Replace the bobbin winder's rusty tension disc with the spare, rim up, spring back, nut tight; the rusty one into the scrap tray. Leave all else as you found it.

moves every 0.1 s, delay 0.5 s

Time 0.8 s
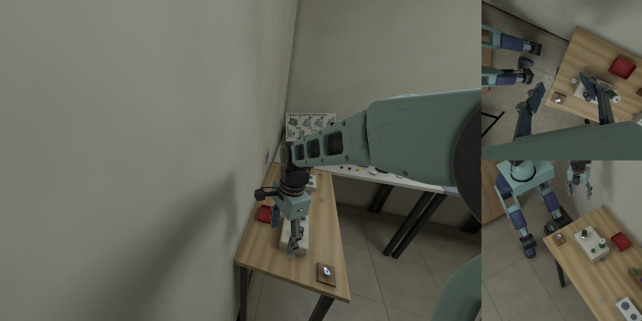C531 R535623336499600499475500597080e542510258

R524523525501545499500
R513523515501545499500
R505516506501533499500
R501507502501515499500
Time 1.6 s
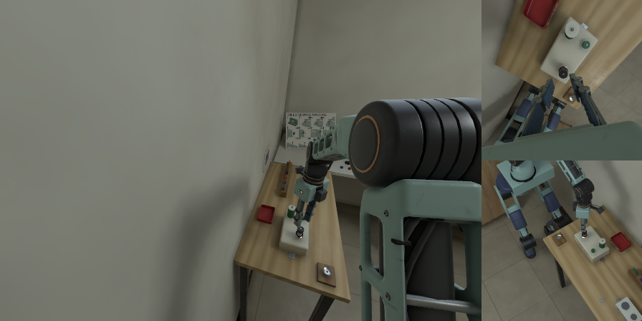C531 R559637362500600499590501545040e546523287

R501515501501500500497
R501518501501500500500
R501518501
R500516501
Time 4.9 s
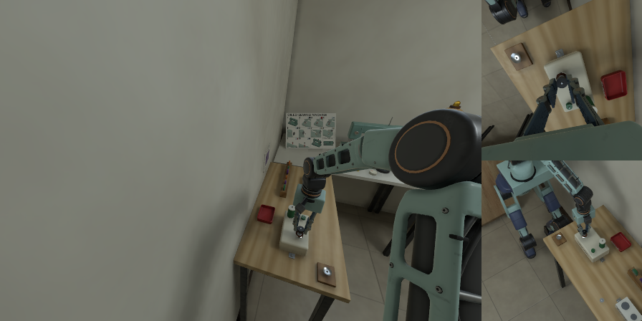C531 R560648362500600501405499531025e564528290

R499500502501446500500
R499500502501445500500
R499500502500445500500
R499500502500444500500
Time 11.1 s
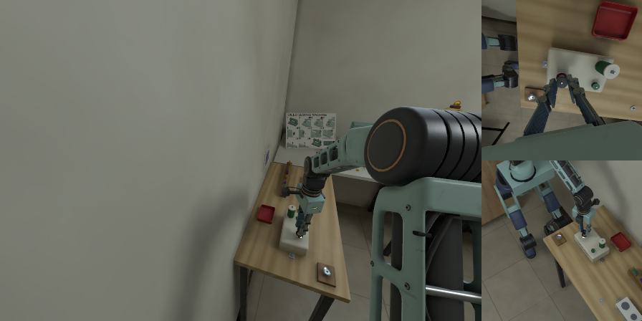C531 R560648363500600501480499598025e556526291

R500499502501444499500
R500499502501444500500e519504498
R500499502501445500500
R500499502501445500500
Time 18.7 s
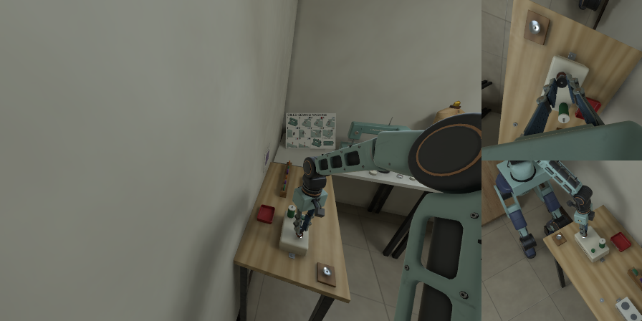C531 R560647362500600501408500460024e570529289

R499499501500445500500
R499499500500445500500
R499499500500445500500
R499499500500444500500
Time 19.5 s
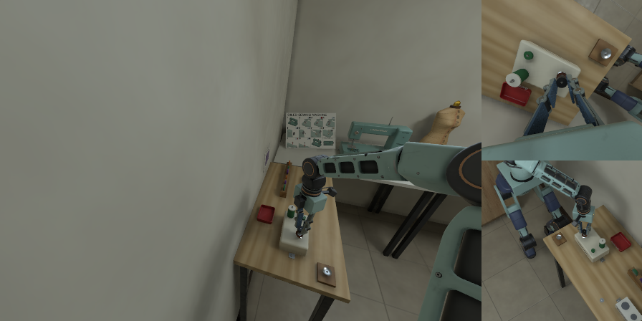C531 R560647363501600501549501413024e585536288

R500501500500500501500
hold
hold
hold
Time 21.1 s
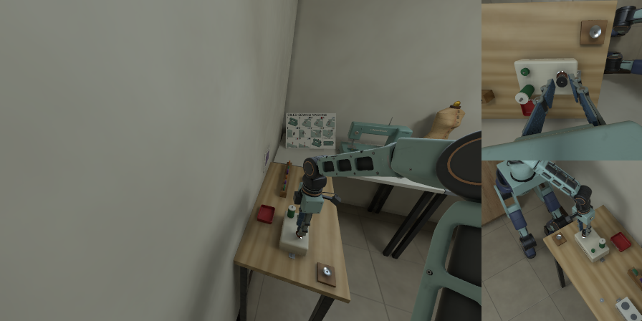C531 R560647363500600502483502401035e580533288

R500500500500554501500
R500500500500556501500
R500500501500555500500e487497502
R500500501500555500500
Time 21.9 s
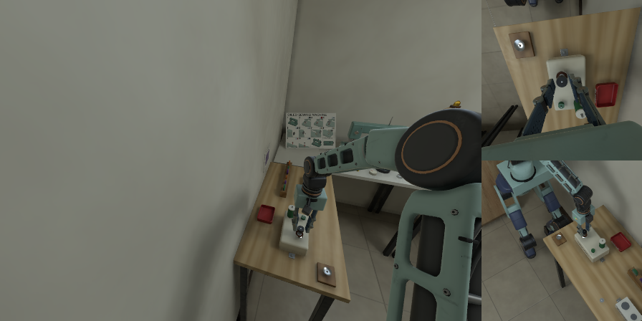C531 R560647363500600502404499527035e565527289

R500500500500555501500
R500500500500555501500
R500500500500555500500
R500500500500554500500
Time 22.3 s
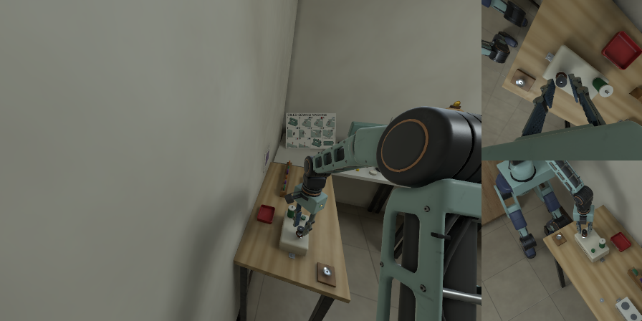C531 R560647363500600501456499590035e559526290

R500500500500554500500e489500502
R500500500500552500500
R500500500500533500500
hold
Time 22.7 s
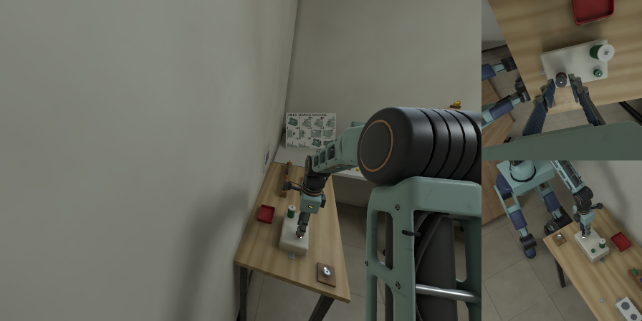C531 R560647363499600501537499593035e552526291

R500500500500501500500
R500500500500500500480
hold
hold
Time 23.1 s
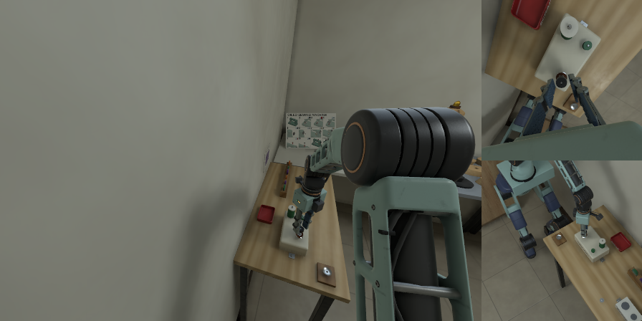C531 R560647363500600502591499541035e547526292

hold
hold
hold
R500500500500496500500
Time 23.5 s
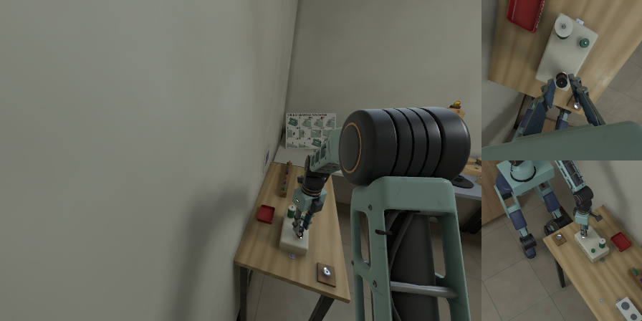C531 R560647363500600502593500538031e546526292

R500500500500476500500
R500500500500456500500
R501500500500447500500
R501500500500445499500
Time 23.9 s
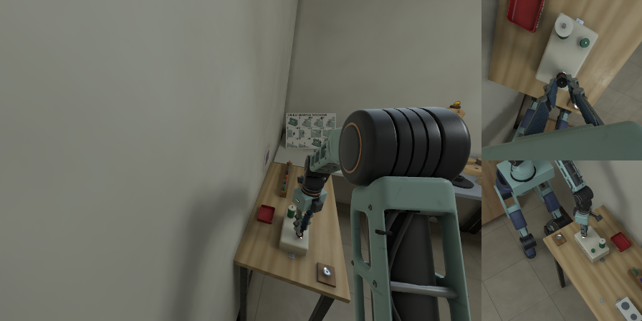C531 R560647363500600501593500538024e546526292

R501500500500444499500
R501500500500444500500
R501500501500445500500
R501500501500446500500
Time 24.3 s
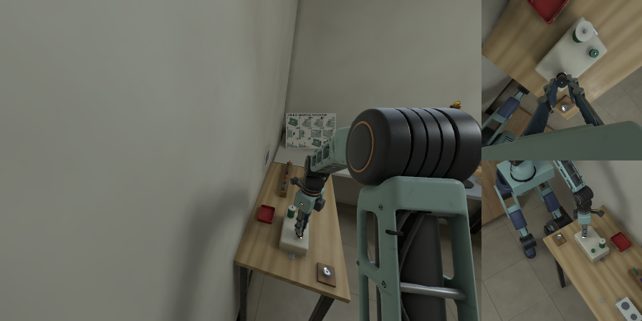C531 R560647363500600501567499574024e548526292

R501500501500446500500e518502497
R501500501500445499500
R501500501501444499500
R501500501501445499500
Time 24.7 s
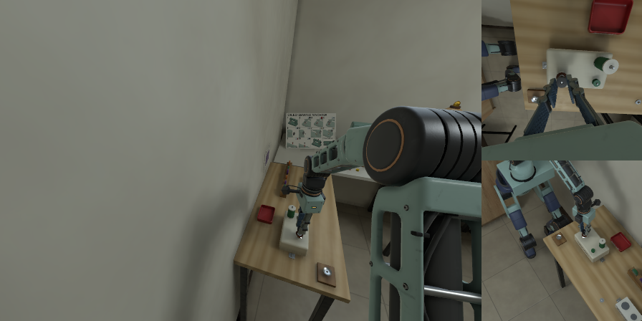C531 R560647363500600501489499599023e554526291

R501500502500445499500
R501500502500445499500
R500499502500445500500e519506498
R500499502500445500500
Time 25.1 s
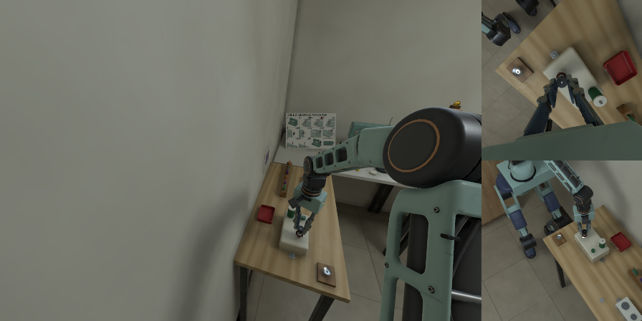C531 R560647362500600501419499559023e561527290

R500499501501444500500
R500499501501445500500
R500499501501445499500
R499499501501445499500e519509499
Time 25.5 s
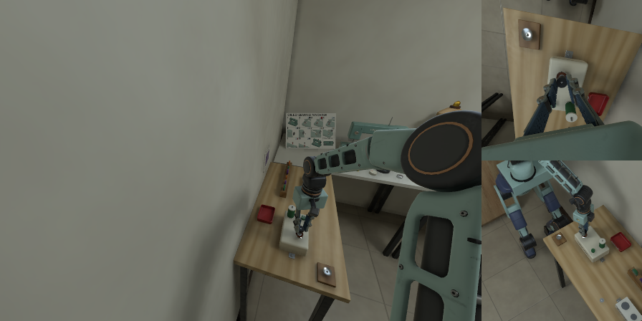C531 R560647362500600501402500480023e567528289

R499499501500445500500
R499499501500445500500
R499499500500445500500
R499499500500445500500
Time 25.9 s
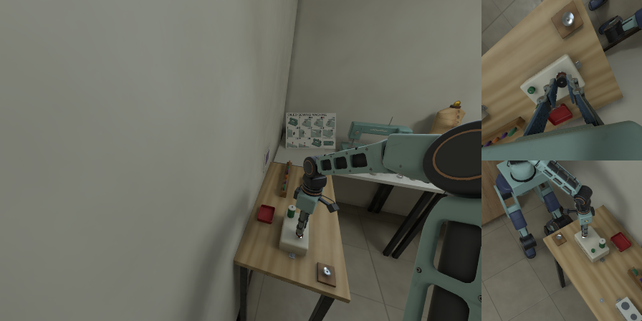C531 R560647362500600501450501413023e575531288

R499499500500444500500
R499499500500449500512
R500499500500468500500
R500500500500489500500
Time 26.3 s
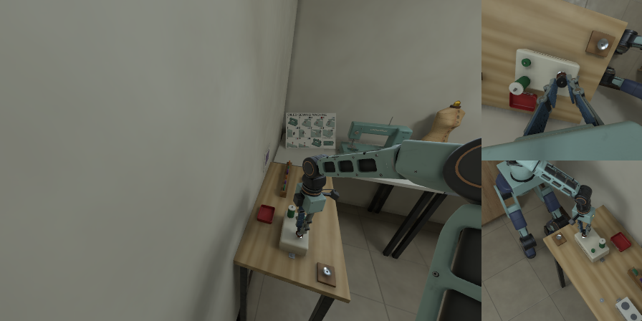C531 R560647363500600501530501405023e583535288

R500501499
hold
hold
hold
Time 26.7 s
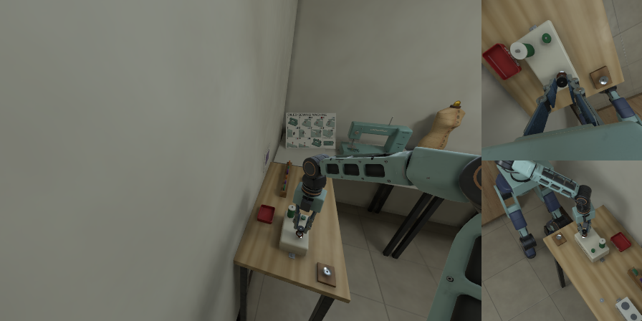C531 R560647363500600502588501453030e591540288

R500500500500523500500e495496500
R500500500500546500500
R500500500500555500500
R500500500500555501500
R500499500500555501500
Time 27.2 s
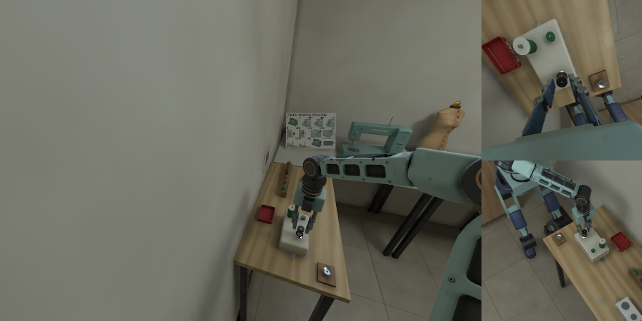C531 R560647363500600502590501456036e591540287

R500499500500555500500
R499500500500554500500e484492501
R500500500500555501500
R501500500500556501500
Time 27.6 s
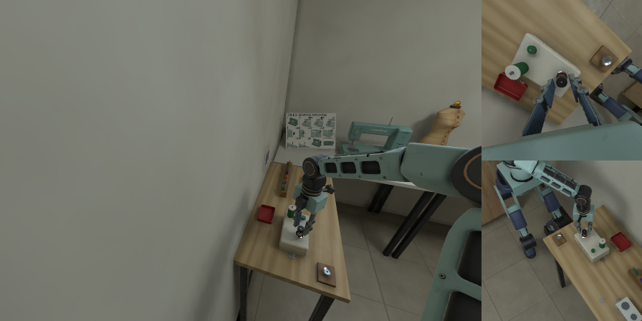C531 R560647363500600501545501411036e587537288

R500500500500554500500
R499500500500554500500
R500500500500555500500
R500500500500556501500
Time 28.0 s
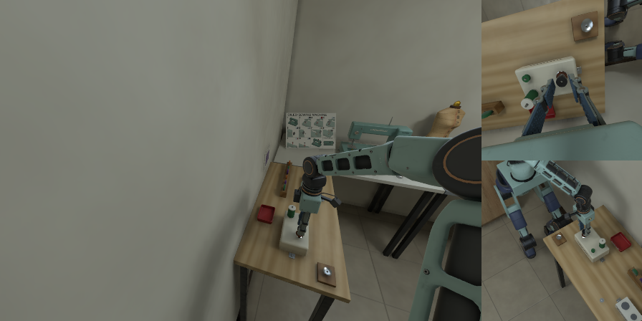C531 R560647363500600501463501407036e579532288

R500500500500555501500
R500500500500555500500
R500500501500554500500e488497502
R500500500500555500500
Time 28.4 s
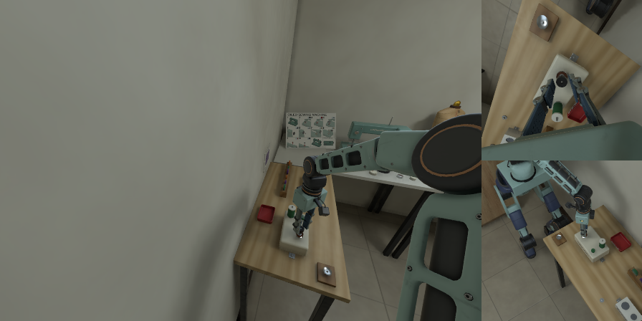C531 R560647363500600502406500465036e571529289

R500500500500554501500
R499500500500554501500
R500500500500555500500
R500500500500555500500
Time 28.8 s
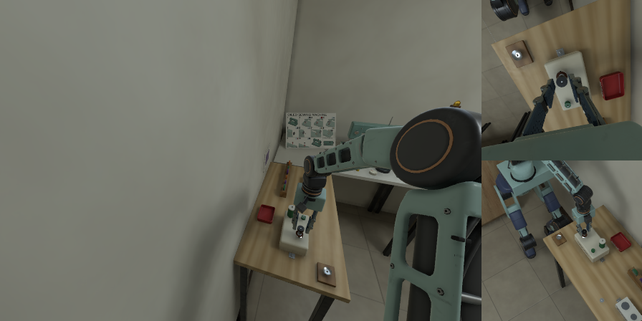C531 R560647363500600502412499547036e563527289

R500500500500556500500
R500500500500554500500
R500500500500551501500
R500500500500532500500
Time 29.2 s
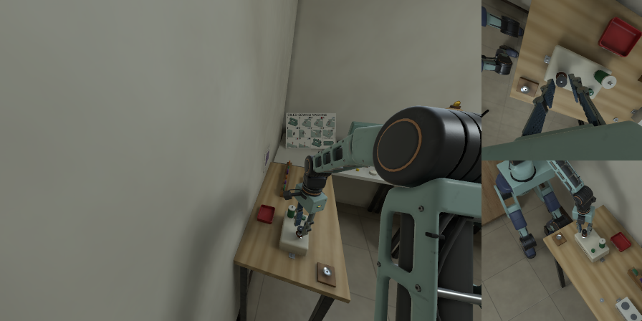C531 R560647363500600501474499597036e557526290

R500500500500512500500
hold
R500500500500499500480
hold
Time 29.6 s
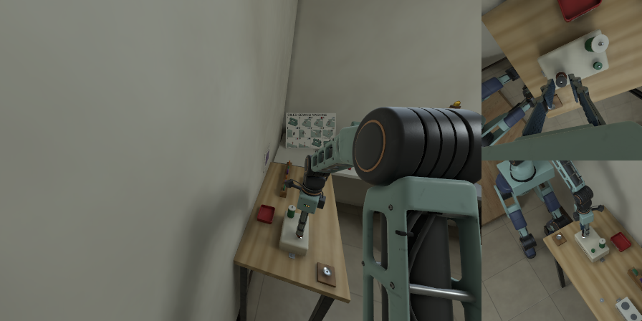C531 R560647363500600501554499584036e550526291

hold
R500500499500500500500
R501500500
hold
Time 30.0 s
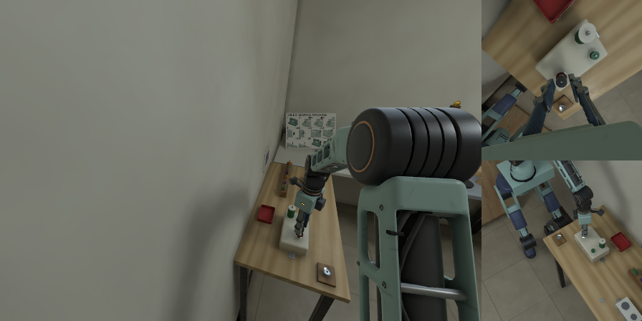C531 R560647363500600502569499572036e548526292

R501500500500496500500
R501500500500477500500e509500498
R501500500500456499500
R501500500500447499500
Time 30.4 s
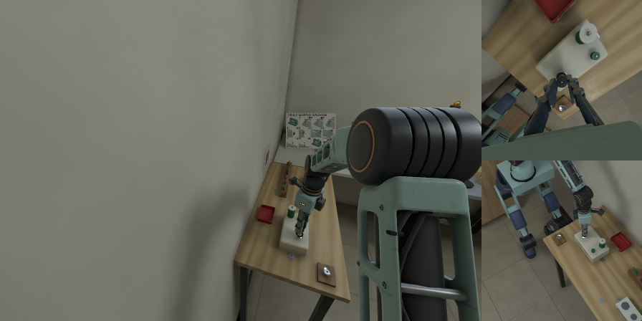C531 R560647363500600501569499572024e548526292

R501500500500445499500
R501500500500445500500
R500500501500444500500
R500500500500445500500e518502498
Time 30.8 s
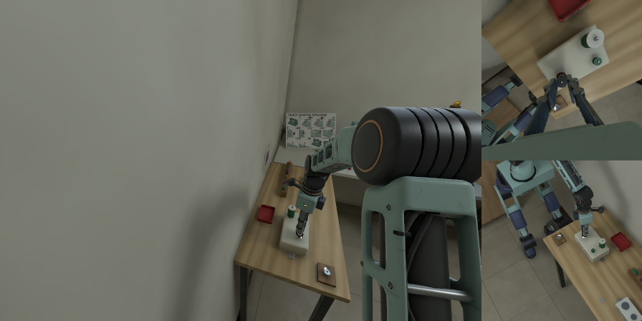C531 R560647363500600501550499587024e550526291

R500500500500444500500
R500500500500445500500
R500500500500445499500
R500500500500444499500
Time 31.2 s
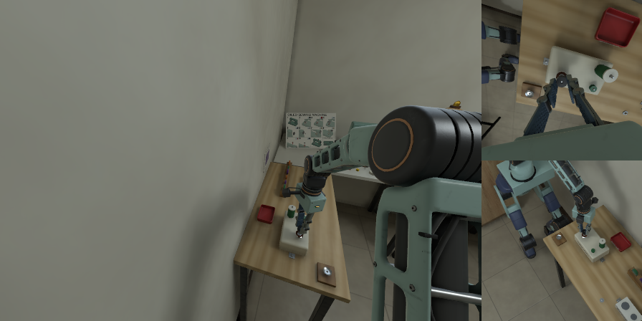C531 R560647363500600501470499595023e556526290

R500500500500446500500
R500500500500445500500e519506498
R500500500500446499490
R500499500500445499500
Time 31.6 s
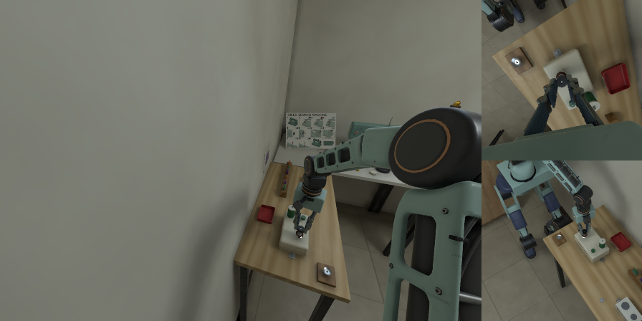C531 R560647363500600501409499541023e563527289

R500499500500444499500
R500499500500444499500
R500499500500444499500e520509499
R500499500500445499500
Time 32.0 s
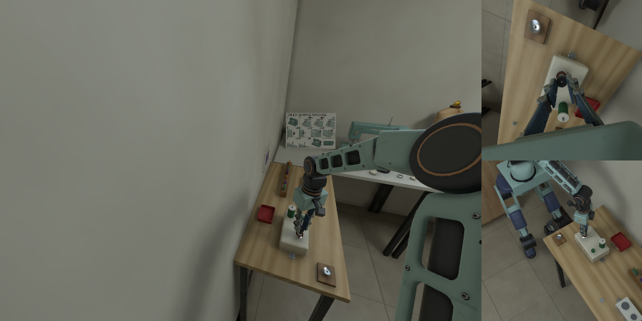C531 R560647363499600502408500460023e570528288

R500499500500445500500
R500499500500446500500
R500500500500445500500
R500501500500444500500
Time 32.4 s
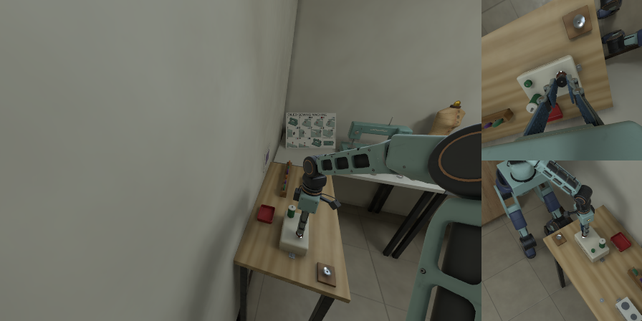C531 R560647363500600501469501405023e577531288

R500500500500449500500
R500498500500468499500
R500497500e505503498
R500498499500498500500e503501498
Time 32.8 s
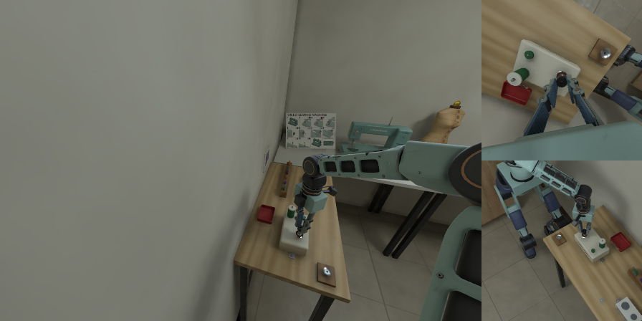C531 R560646363500600501549501413023e585536288

Re502500499
R500500500
hold
R500498500
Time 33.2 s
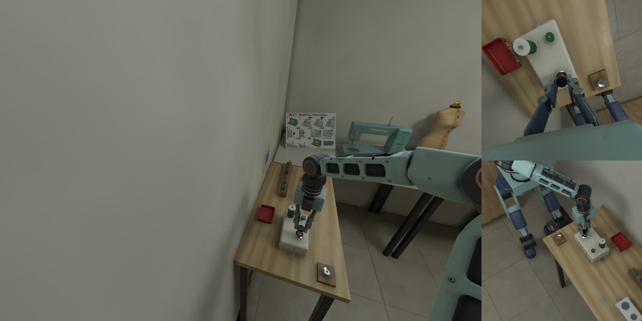C531 R560646363500600501590500456023e591540287

R500492500
R500486500500504500500
R499488501500524500500
R497494503500544501500
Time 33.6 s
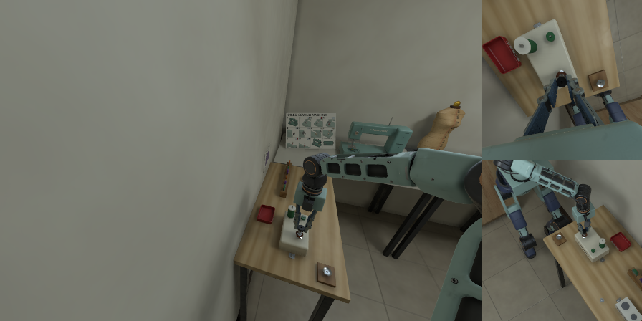C531 R560646362500600501590501457023e592541287

R495499504500553501500
R495501505500555500500
R495502506500556500500
R495502507500555500500e483496507
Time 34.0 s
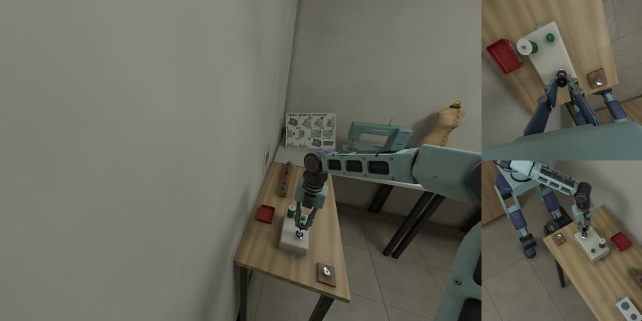C531 R560642363500600502587501450023e591539286

R494503507500554501500
R494504507501555501500
R493505508501555500500
R493506507500555500500
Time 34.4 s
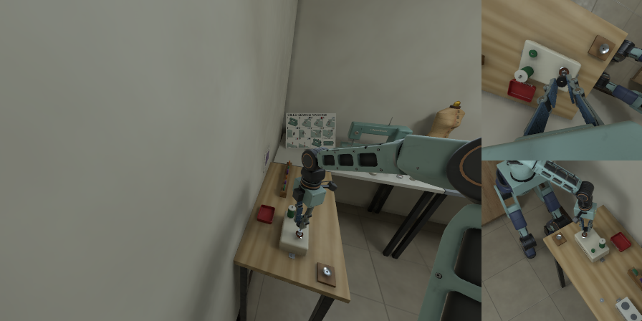C531 R558641364500600501525501403023e583534287

R494507507500554501500
R495507506500554501500
R495508506500555500500
R495509505500555500500
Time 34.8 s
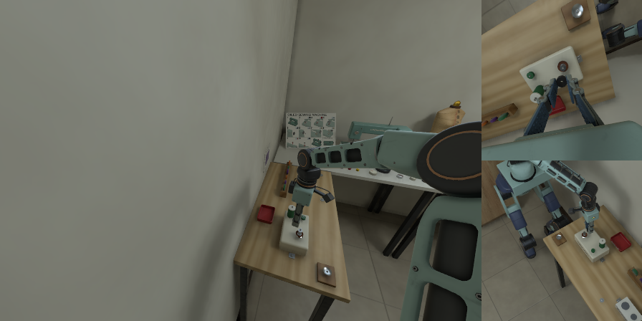C531 R556643368500600502445501417023e575532290

R496510504501555500500e486502507
R497510504501554500500
R498510502500554501500
R498509502500556501500
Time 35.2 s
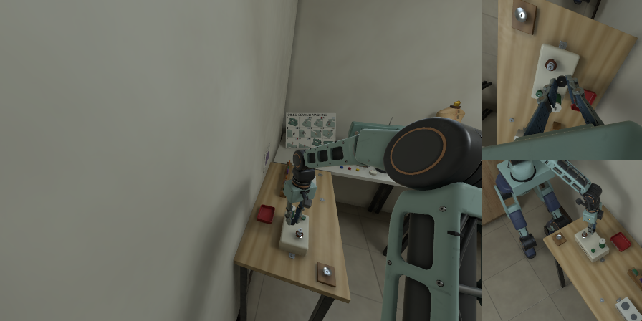C531 R553646371500600501401500485023e566532294

R499509501500556501500
R499508500500555500500
R499507500500555500500
R499506501501554500500
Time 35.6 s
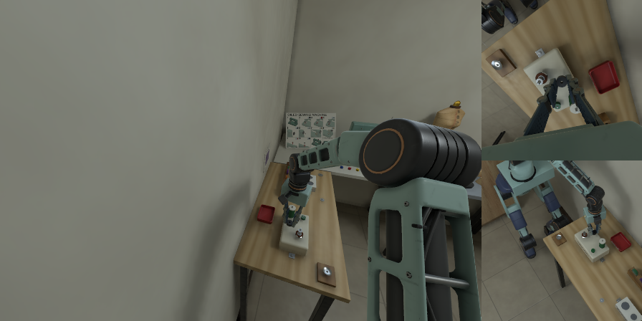C531 R551650372500600502422499563023e559532298

R500506500501555500500
R500505500500552500500
R500504500500531500500
R500504500500510500500
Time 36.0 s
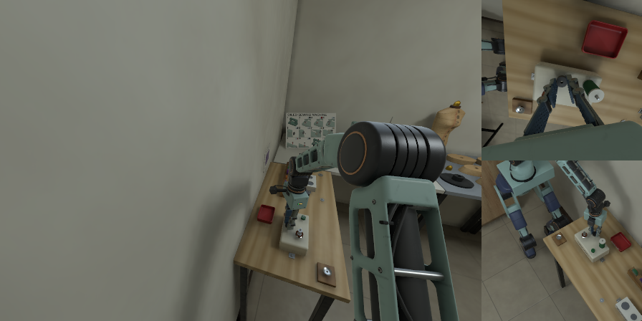C531 R551654373500600501495499600023e552533300

R501504500500502500500
hold
R500501500
hold
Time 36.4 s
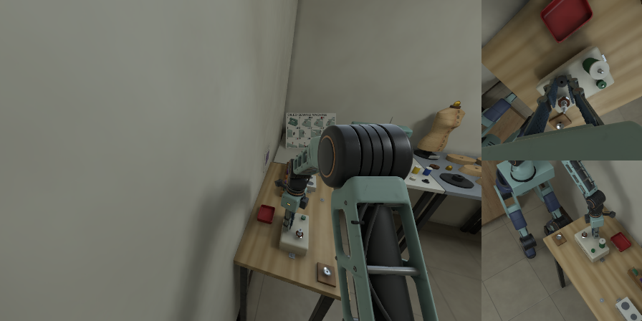C531 R551656373500600501566499575023e544534302

hold
R500501500500500500513
hold
hold
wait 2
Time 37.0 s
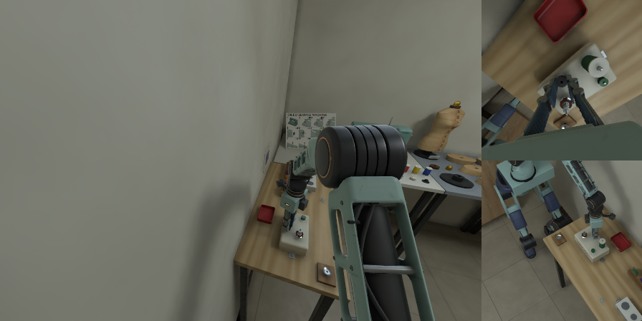C531 R551658373500600502569499572023e543535302

hold
R500495500e504498498
R500490500501500501500
R501485499505501505500
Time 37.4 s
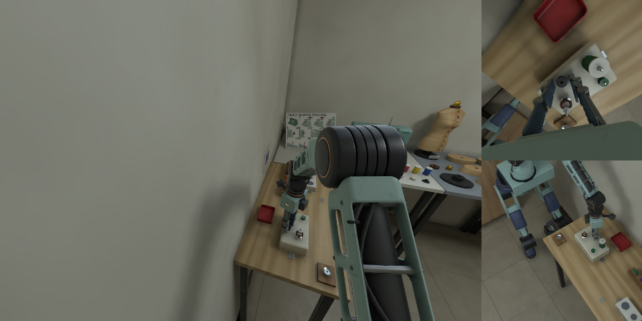C531 R551658373500600502569499572036e543535302

R502483497510502510500
R504482495513503512500
R504483495513503513500
R505484495513503513500
R507486494513503513500
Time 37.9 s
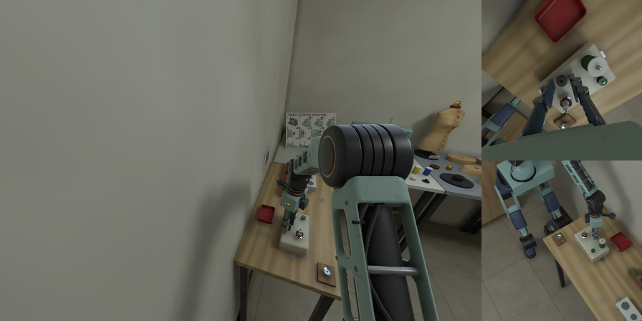C531 R551656373500600502569499572036e545534301

R507488491513503512500
R508490490513502512500
R511492488513502512500
R513495486513503513500
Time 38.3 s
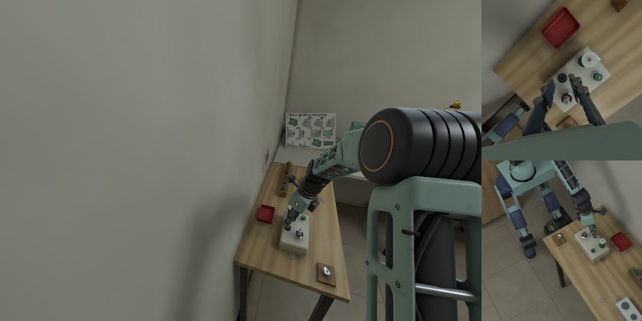C531 R552648371484597520572498569036e554525290

R513498486513503513500
R512499489512502511500
R508499494508501507500
Re513505493
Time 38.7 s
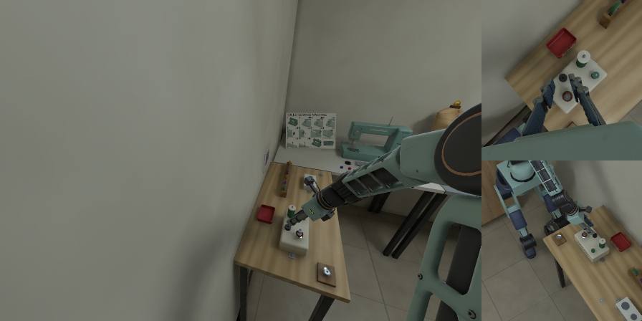C531 R555643368468586539575498566036e568521278

hold
R500501500
R500502499500500500497
R500508499
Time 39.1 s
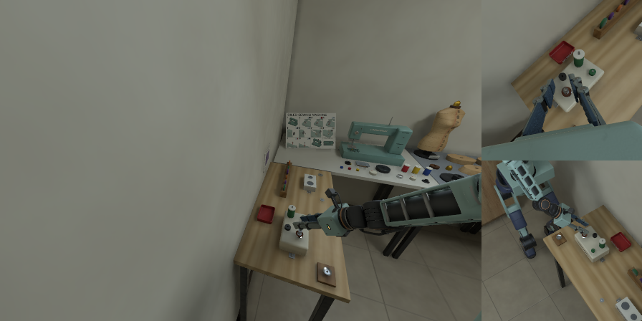C531 R561641362456571555578500562036e586524267

R501514499500500500497
R501517500
R501516500
R500514500
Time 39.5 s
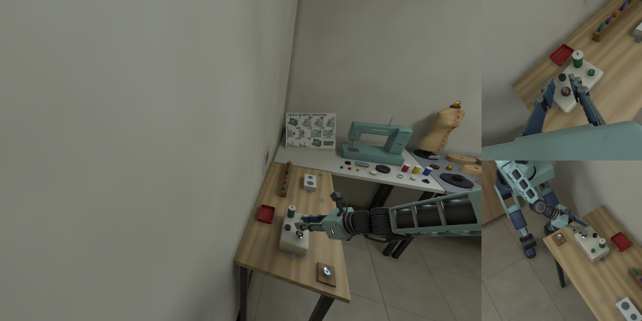C531 R561641361455568557578500562036e590526265

R500512500
hold
R501502500
hold
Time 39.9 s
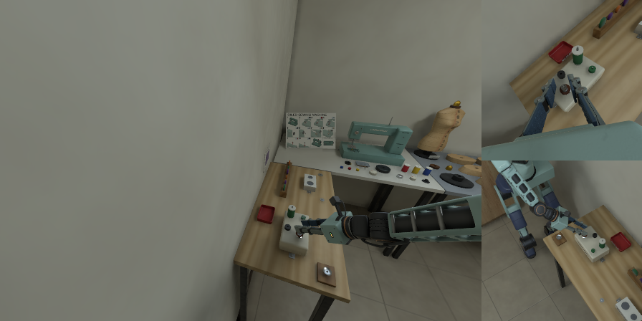C531 R561646361455568557578500562032e594530266

hold
R500500500500500500479
hold
hold
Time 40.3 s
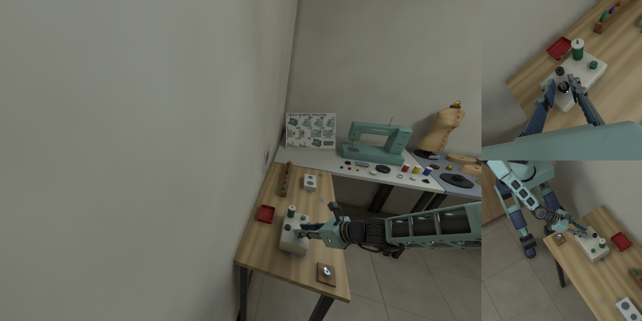C531 R562651361455568557578500562032e598534268

hold
hold
hold
R500500500500500500495
hold
